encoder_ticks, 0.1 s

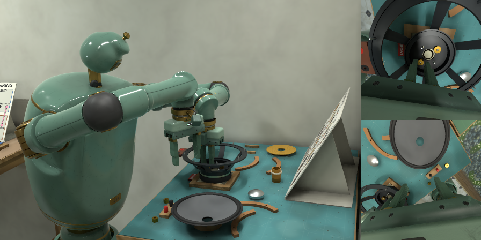R joints 126 15 -93 102 -104 106 -104, 453 -7 165, 0 0 -100, -39 -92 0, 68. L joints 100 51 -80 130 130 -119 -151, 418 190 74, 0 0 -100, 100 0 0, 18. Torso joints 190. Base. Camera 1062 -1049 616, -49 83 -27, 87 49 -7
3485,2218,985,3212,866,3256,863,68,3182,2627,1135,3531,3533,697,335,18,190,0,0,2048

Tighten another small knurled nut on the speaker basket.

3485,2218,985,3212,866,3256,863,68,3235,2629,1077,3531,3521,746,635,18,190,0,0,2048
